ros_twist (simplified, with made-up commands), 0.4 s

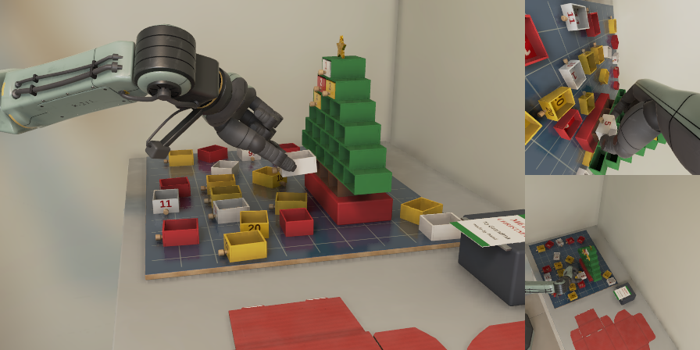R 671 -161 129, 77 -6 -64, 7 100 -1, 23, tips 20 27 148, 20 85 150, 8 52 78, -13 50 70. Base. Camera 460 -938 363, 22 93 -31, 97 -23 -1

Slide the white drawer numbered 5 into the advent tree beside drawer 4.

twist: {linear: {x: 0.041, y: 0.182, z: 0.124}, angular: {x: -0.03, y: -0.24, z: -0.17}}
gripper: {position: 0.008}
thumb: {thumb_x: 0.000, thumb_y: 0.000, thumb_z: 0.000}
index: {index_x: 0.000, index_y: 0.000, index_z: 0.000}
middle: {middle_x: 0.000, middle_y: 0.000, middle_z: 0.000}
ring: {ring_x: 0.000, ring_y: 0.005, ring_z: -0.001}
cmd_vel: {linear: {x: 0.000, y: 0.000}, angular: {z: 0.000}}
